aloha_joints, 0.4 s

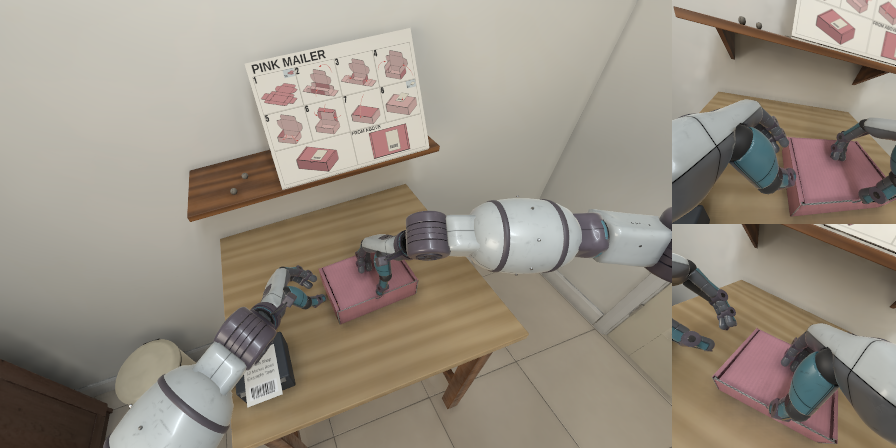R joints 99 45 -80 114 51 -66 72, 715 -51 875, -10 23 -97, 99 10 -8, 63, tips 22 16 153, 29 100 155, 6 100 154. L joints 73 55 -55 118 41 -46 88, 726 102 899, 12 -68 -72, -99 -17 0, 39, tips 21 -28 153, 30 -88 154, 6 -88 154. Torso joints 411. Base. Camera 293 122 1551, 68 -16 -71, -33 -94 -11
[1.270, 0.960, -0.966, 2.065, 0.717, -0.800, 1.535, 0.33, 0.021, -0.028, 0.153, 0.030, -0.088, 0.154, 0.006, -0.088, 0.154, 1.732, 0.790, -1.399, 1.983, 0.884, -1.154, 1.248, 0.53, 0.022, 0.016, 0.153, 0.029, 0.100, 0.155, 0.006, 0.100, 0.154, 0.411, 0.000, 0.000, 0.000]

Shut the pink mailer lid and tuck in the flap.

[1.338, 1.012, -1.002, 2.142, 0.651, -0.856, 1.351, 0.25, 0.021, -0.032, 0.153, 0.030, -0.082, 0.154, 0.006, -0.081, 0.154, 1.725, 0.786, -1.400, 1.973, 0.905, -1.153, 1.242, 0.54, 0.022, 0.016, 0.153, 0.029, 0.100, 0.155, 0.005, 0.100, 0.155, 0.410, 0.000, 0.000, 0.000]
